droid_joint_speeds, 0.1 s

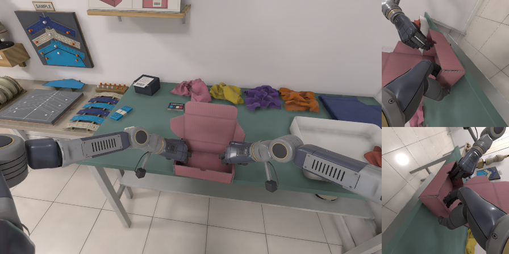R joints 40 79 -106 82 98 -30 -64, 569 -84 852, 47 -1 -88, 2 100 0, 31, tips 15 24 124, 23 70 126, 6 70 125, -10 40 66, -22 39 60. L joints 42 79 -111 76 118 -27 -89, 580 123 823, 50 -1 -87, 2 100 0, 10, tips 13 -34 123, 23 -59 124, 3 -57 123, -10 -43 54, -23 -42 50. Torso joints 553. Base. Head 8 42. Camera 111 11 1422, 74 10 -67, 14 -99 0

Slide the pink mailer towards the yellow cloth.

[0.00, 0.00, 0.00, 0.00, 0.00, 0.00, 0.00, 0.68, 0.000, 0.000, 0.000, 0.000, 0.000, 0.000, 0.000, 0.000, 0.000, 0.000, 0.000, 0.000, 0.000, 0.000, 0.000, 0.01, 0.00, 0.00, 0.01, 0.00, 0.01, 0.00, 0.75, 0.011, 0.033, 0.004, 0.000, -0.020, 0.001, 0.010, -0.025, 0.001, -0.005, 0.010, 0.038, 0.005, 0.015, 0.026, 0.000, 0.000, 0.000, 0.00, 0.00, 0.00]
